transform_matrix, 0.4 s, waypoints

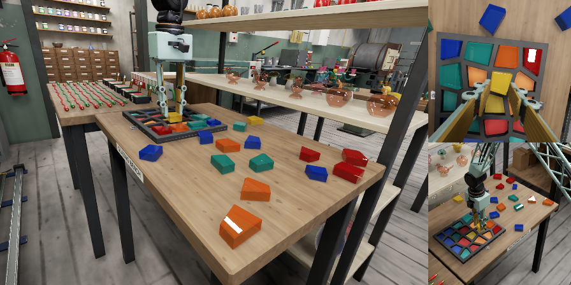R 742 64 871, 0 -2 -100, -100 4 0, 41. Camera 384 -637 1073, 58 72 -38, 80 -60 6
matrix: -0.036 -0.999 0.002 0.742 -0.999 0.036 -0.017 0.064 0.017 -0.003 -1.000 0.871; gripper: 0.041

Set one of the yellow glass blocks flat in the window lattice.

matrix: -0.011 -1.000 0.002 0.742 -1.000 0.011 0.000 0.068 0.000 -0.002 -1.000 0.864; gripper: 0.032
